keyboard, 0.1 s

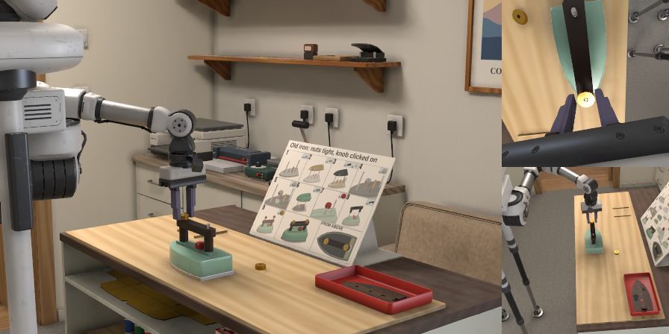R -167 442 1872, 0 100 -1, -73 0 -68, 32. Base. Camera 580, 0 17 99, 100 0 0

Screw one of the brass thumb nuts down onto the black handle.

> x14
